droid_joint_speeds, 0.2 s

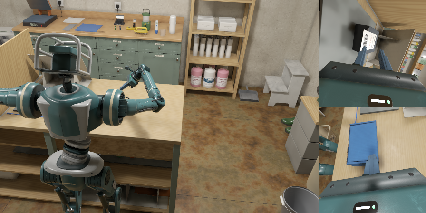R joints 62 35 -47 74 -78 87 -69, 540 -133 183, -7 72 -69, 99 15 6, 0. L joints 54 90 -77 123 9 -53 -5, 477 456 152, 81 33 -49, 50 6 86, 36. Torso joints 439. Base. Camera -1090 -533 1156, 83 7 -56, 10 -99 3

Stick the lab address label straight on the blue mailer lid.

[-0.01, 0.03, 0.01, 0.05, 0.01, -0.01, 0.01, 1.00, -0.22, -0.13, -0.15, -0.25, -0.48, 0.13, 0.37, 0.67, 0.001, 0.000, 0.000, 0.00]
